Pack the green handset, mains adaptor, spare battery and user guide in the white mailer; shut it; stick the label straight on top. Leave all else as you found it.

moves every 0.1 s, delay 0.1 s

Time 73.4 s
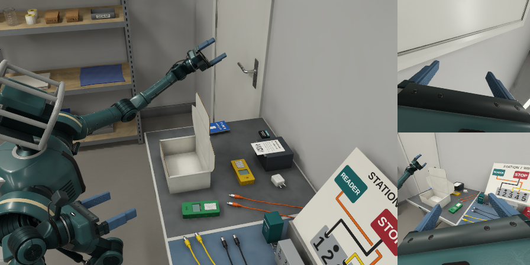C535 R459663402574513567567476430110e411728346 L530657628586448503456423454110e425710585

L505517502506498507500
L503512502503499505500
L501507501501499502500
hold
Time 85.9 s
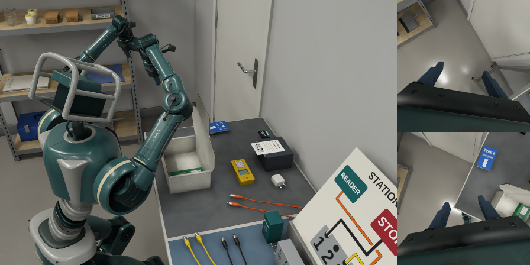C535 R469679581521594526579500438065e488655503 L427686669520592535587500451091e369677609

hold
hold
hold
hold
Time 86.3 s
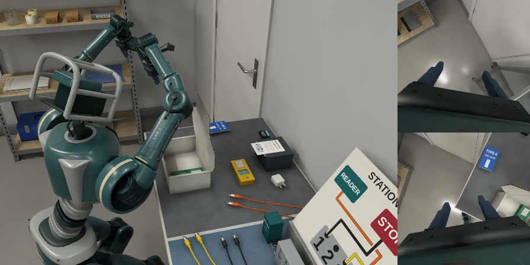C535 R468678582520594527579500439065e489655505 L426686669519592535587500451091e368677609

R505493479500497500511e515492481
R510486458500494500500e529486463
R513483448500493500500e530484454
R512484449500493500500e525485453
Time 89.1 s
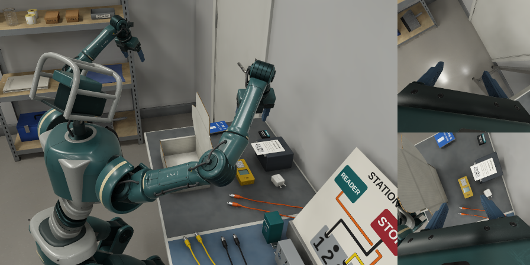C535 R549670502496594534599500511076e518662433 L426686669519592535587500451091e368677609

R530545495500494500500
R529545495500493499500
R529545494500493499500e506515498
R529544494500493500500
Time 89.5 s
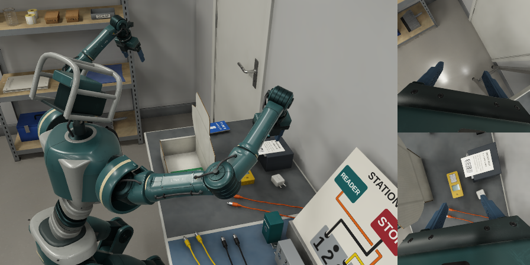C535 R562689500493594533598500521076e522672431 L426686669519592535587500451091e368677609

R529544494500493500500
R529544494500494500500
R528541495500494499500
R525537495500494499500
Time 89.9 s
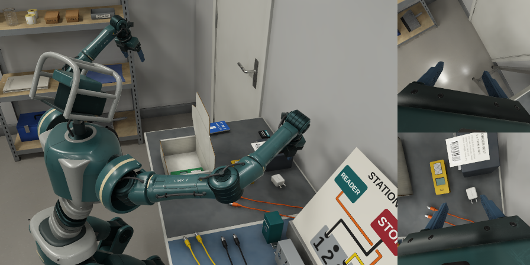C535 R575709497489594533595501531076e525678433 L426686669519592535587500451091e368677610

R516524497
R507511498500499500500
R502503500
hold
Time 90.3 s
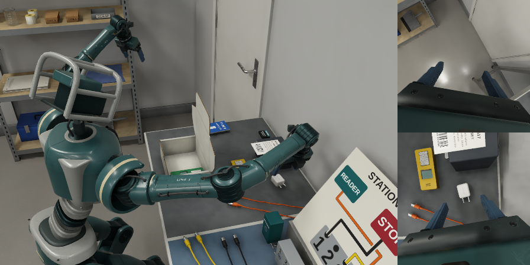C535 R581718496487594532593501536076e527682438 L426686669519592535587500451091e368677610

hold
hold
hold
R499513506500499500486
R497526511
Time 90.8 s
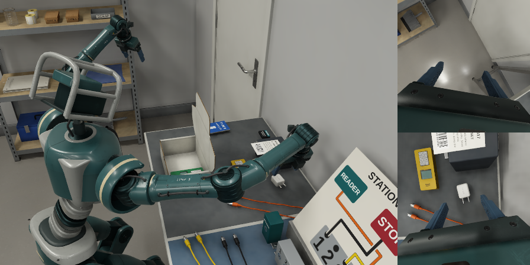C535 R581718496487594532593500535076e527682438 L426686669519592535587500451091e368677610

R495532513500499500500
R495530512
R496524510
R498518507
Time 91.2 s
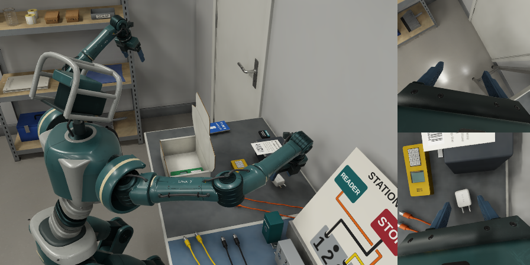C535 R580730501487594532593500537062e527687438 L426686669519592535587500451091e368677610

R499510503
hold
hold
hold
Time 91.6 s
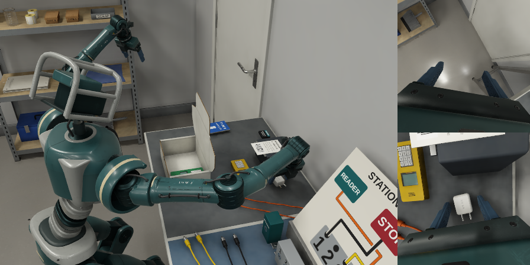C535 R579735503487594532593500537062e528688438 L426686669519592535587500451091e368677610

hold
R500500500500499500462
hold
hold
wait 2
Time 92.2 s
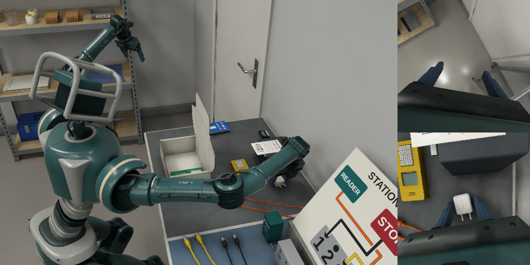C535 R579735503487594532593500538042e528688438 L426686669519592535587500451091e368677610

hold
hold
hold
R500481500e498488502
R500462500e498481506
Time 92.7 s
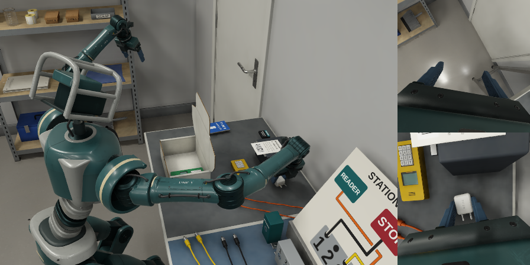C535 R579735503487594532593500538035e528688438 L426686669519592535587500451091e368677610

R498453501e498482507
R497455500
R494455499
R489454498
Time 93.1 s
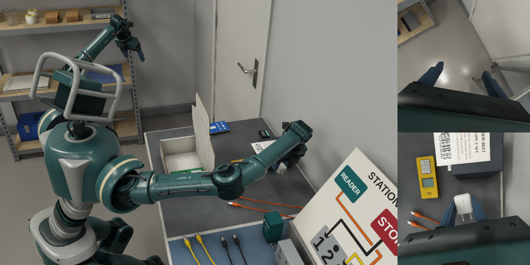C535 R578717503487594532593500538035e527681441 L426686669519592535587500451091e368677609

R485454497
R484458496
R489475498
R496492500
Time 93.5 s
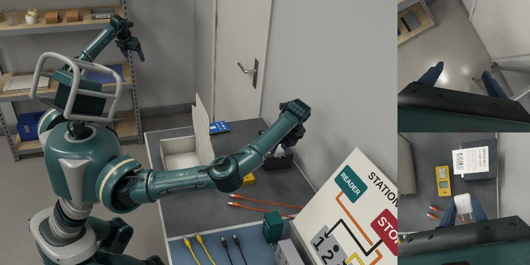C535 R573697502487594532593500537035e525673440 L426686669519592535587500451091e368677609

hold
hold
B500500499
B500501494
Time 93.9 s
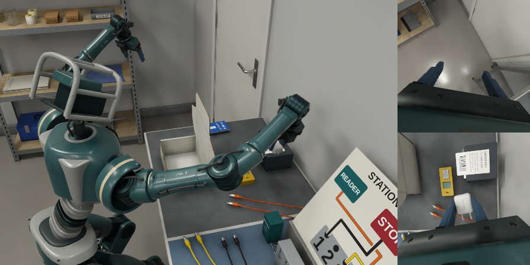C535 R572695502487594532593500538035e524673440 L426686669519592535587500451091e368677609

B500503485
B500505475
B501507464
B501509454
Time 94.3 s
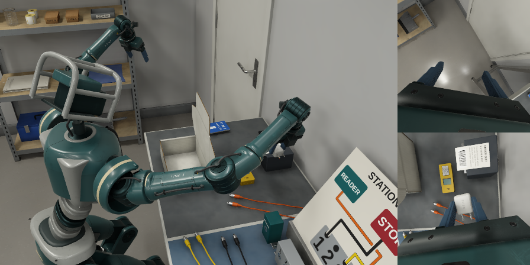C535 R571695495488594532594500534035e522673436 L433686669521592534585500448091e372677612

B501511446
B502512439
B502514432
B502515427
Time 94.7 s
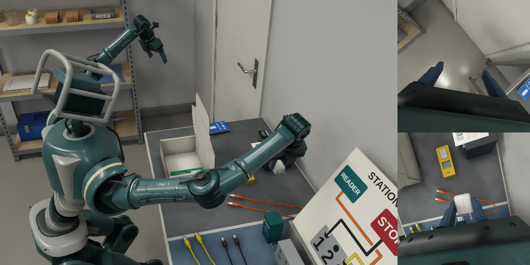C535 R568695472494594534598500518035e510673422 L460686665526592531576500435091e391677619

B502515424
B503515422
B503515422
B502515423
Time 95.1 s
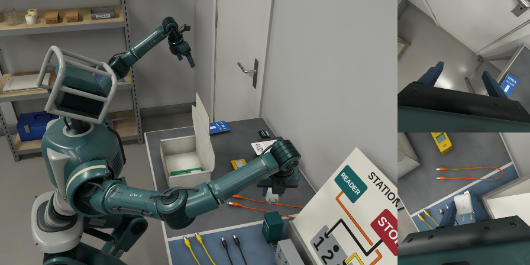C535 R558695440502594534600500495035e489673405 L496686653532592524559500419091e418677624

B502515425
B502514429
R500500500 B502513434
B502511441
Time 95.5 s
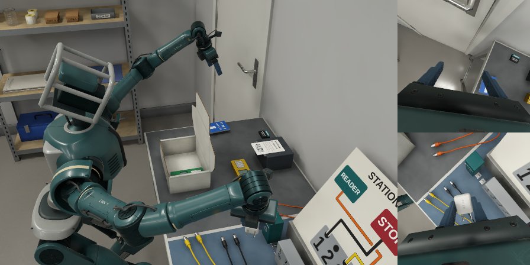C535 R540695412510594533596500472035e465673393 L529686633537592516539500408091e446677622

B501510449
B501508458
B501507467
B501505477
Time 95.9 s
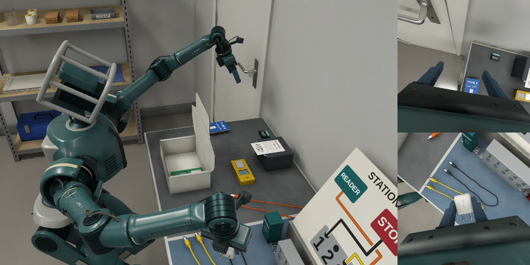C535 R524695395515594531590500457035e447673388 L548686615539592510524500403091e465677618

B500502488
hold
hold
hold
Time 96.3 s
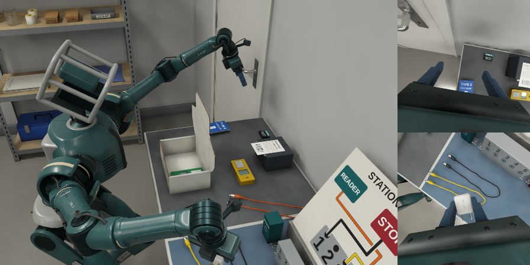C535 R519695390516594530589500453035e442673387 L553686609539592508519500402091e470677616

hold
hold
R493501521500504500500 L507513488
R485502542500507500500 L514526476
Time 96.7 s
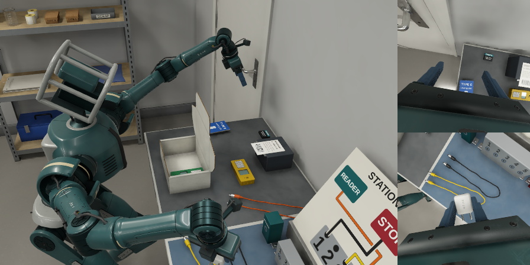C535 R519696391516594530588500453035e442673387 L553686609540591508520500402091e470677616

R482501549500508500500 L516532472
R482501549501508500500 L516531472
R482501550501509500500 L516531472
R482502550501509500500e490497497 L516531472
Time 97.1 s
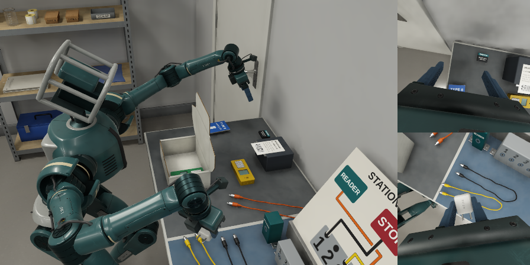C535 R511697413520594527582500442035e433675382 L560700597539592508519500402091e474682613

R483502550501509500500e495494500 L516531472500501499500
R485502550501508500500e499493502 L516530473
R487502551501508500500 L515529474
R488503551500509500500 L513526477
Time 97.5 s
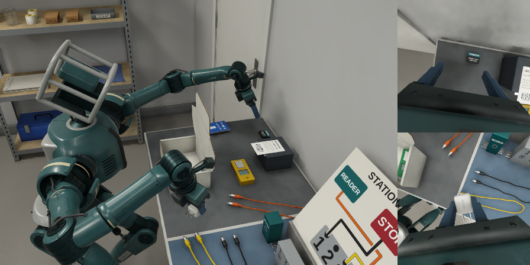C535 R503698434523594525573500432035e431673381 L567713585540591508519500402091e479687608

R489504551500509500500 L509517485
R491505552501508500500 L504507493
R492505552501508500500e519480520 L501502498
R493505552500508500500e520477525
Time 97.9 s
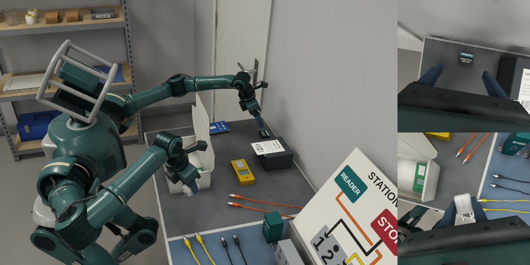C535 R499700457526594522564500423035e437667386 L570720579540591508519500402091e482690604

R494505551500509500500e522478529
R494506551501509500500e522479532
R495505552501508500500
R494506552500508500500
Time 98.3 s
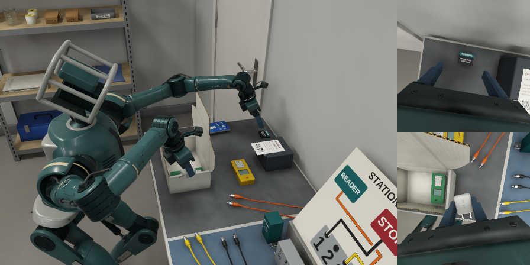C535 R496703479529594518553500415035e446657399 L571720579540591508519500402091e482690604

R494506552500508500500
R494505552501509499500
R494506551501509499500e513483549
R494506551501508500500e510485552
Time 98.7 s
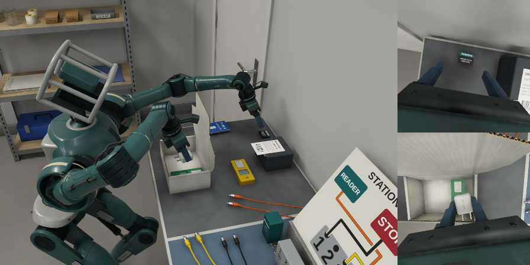C535 R493706502531594514541500409035e455649419 L571720579540591508519500402091e482690604

R494506551501508500500
R494506551500508500500
R494505548500508500500
R495504543501507499500
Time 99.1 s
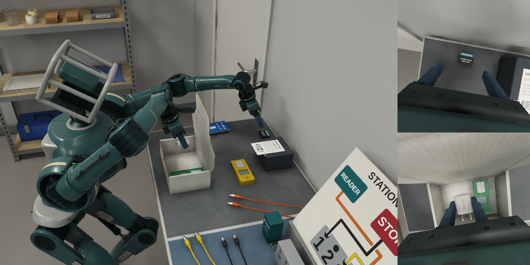C535 R490709524532594509530499404035e459644442 L571720579540591508519500402091e482690604

R497503528501504499500
R498501513
R499500504500501500500
R500500501
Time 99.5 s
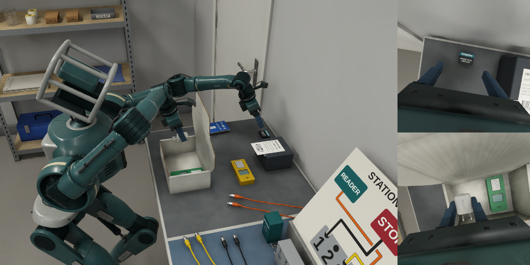C535 R489710535533594508524500403035e460644456 L571720579540591508519500402091e482690604

R501500500500500500500 L500500500
hold
hold
hold
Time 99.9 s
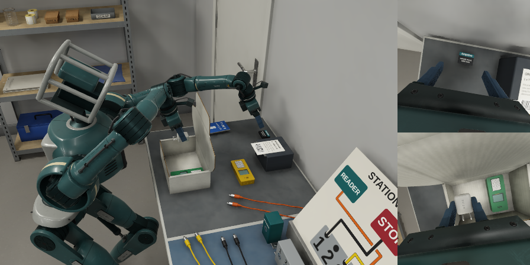C535 R489710535533594508524500403035e460644457 L571720579540591508519500402091e482690604

R502516498 L506510500500500500486
R504531497 L511521500500499500500
R504536499 L513526500
R503533500 L512524500
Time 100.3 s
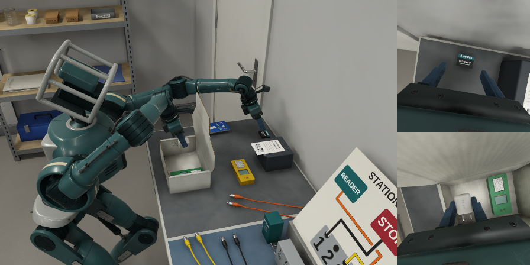C535 R490719534533594508524500403035e461646457 L574726579540591508520500402077e483691602

R501531500 L512522500
R501529500 L511521501500499500500
R501524500 L508517501
R500518500e501504506 L506513501
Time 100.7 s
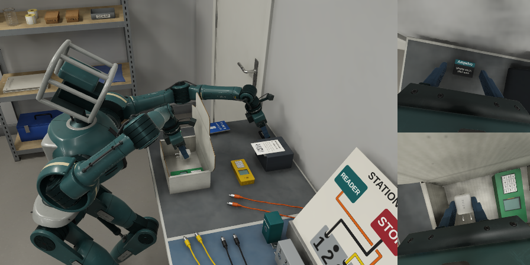C535 R491732534533594508524500403035e465651459 L578735579539592509521500402077e486695598

R500509500 L503507500
R500502500
hold
hold
R500500500500500500510 L500500500500500500463
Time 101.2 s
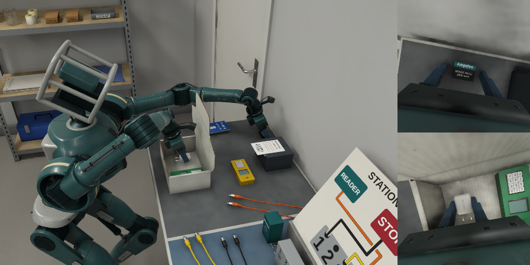C535 R491735534533594508524500403035e465652461 L580738579540591509521500402077e487697597

hold
hold
hold
hold
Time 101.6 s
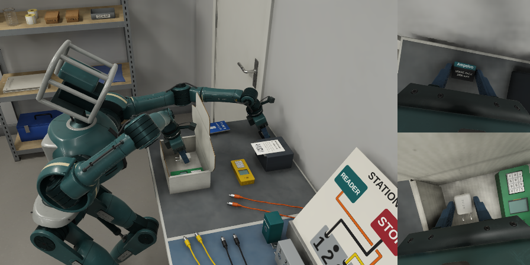C535 R491735534533594508524500403045e465652461 L580738579540591509521500402052e487697597

hold
hold
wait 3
R500484500 L500484500
R500467500 L500468500
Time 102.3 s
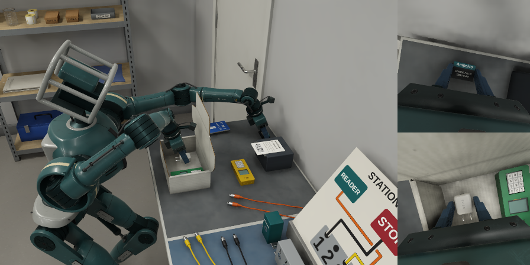C535 R491735534533594508524500403045e465652461 L580737579539592509521500402049e487697597

R500460500 L499460500
R499462500 L500461500
R500462500 L500462500
R500461500 L500465500
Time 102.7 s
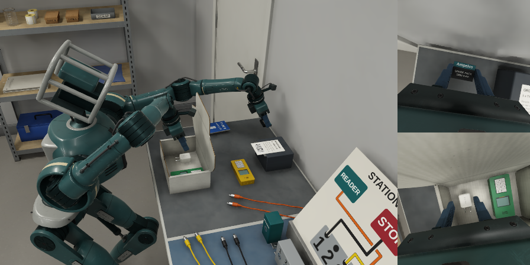C535 R491718534533594508524500403045e462648457 L580720579540591508520500402049e487689594

R500460500 L500478500
R500462500
R500477500
R500493500
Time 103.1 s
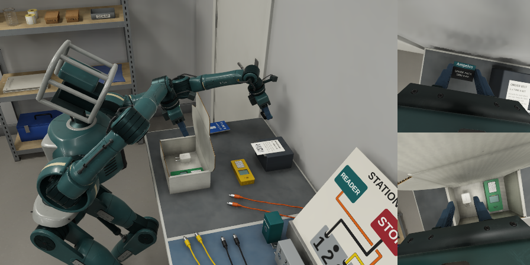C535 R491701534533594508524500403045e458643456 L580713579539591508521500402049e488684591

L500500500
R500500500
B499500501
B495497510
B487491525
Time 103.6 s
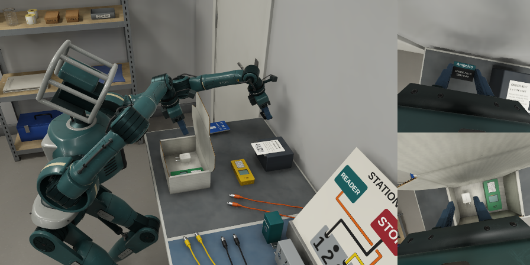C535 R490701534533594508524500403045e458643456 L579713580539591509521500402049e488684591

B477484541
B470479554
B466476563
B465475566
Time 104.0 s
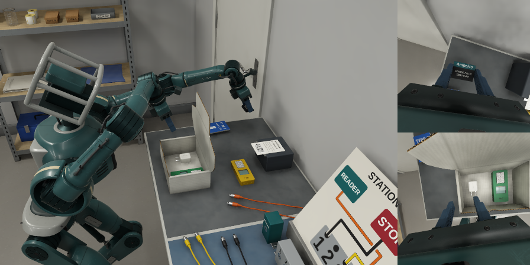C535 R475701540532594513537500407045e454643457 L557713597538591514534500406049e468684595

B466476563
B471479554
B478485541
B487491525
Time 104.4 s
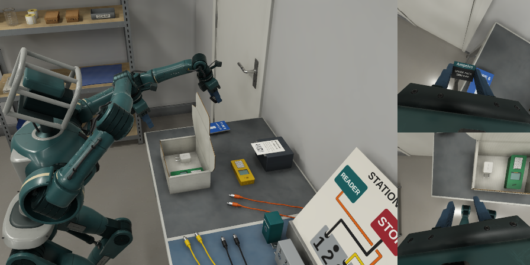C535 R453701545529594518553500415045e447643460 L523712615535591520550500413049e435684598

hold
hold
hold
hold
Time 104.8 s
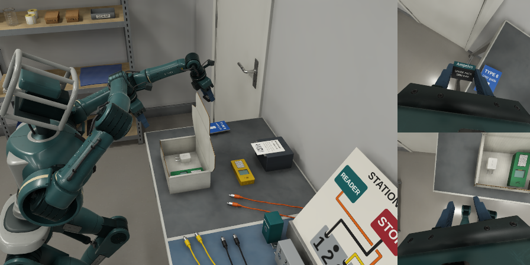C535 R450701545529594519555500417045e446643460 L518713618534591521553500415049e428684598

hold
hold
R511499481499493500495 L489499487500508501500
R521497462498487501500 L477497474501516502500
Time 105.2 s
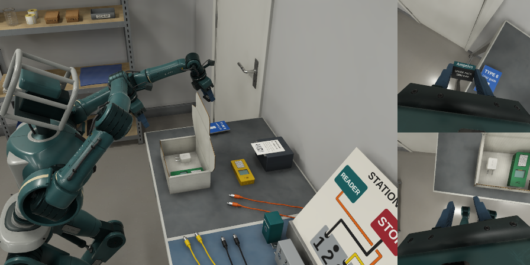C535 R450701544528594519557500418045e446643460 L518713617534592521551500414049e428684598

R525496455498485501500 L472496469501519502500
R525497456497484501500 L472497469500519502500
R525497456497484501500 L471498469500519503500
R525497455497485501500 L471498468500520503500
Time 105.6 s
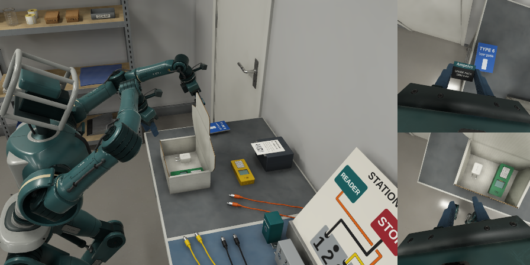C535 R461699525522595522574498433040e455647440 L506711604537592512526503403049e417687608

R525497455497485501500 L471497468500520503500
R525497456497485501500 L472497469500519502500
R525497456498485501500e501516460 L472497469500519502500
R525497455498484501500 L472497469500520503500
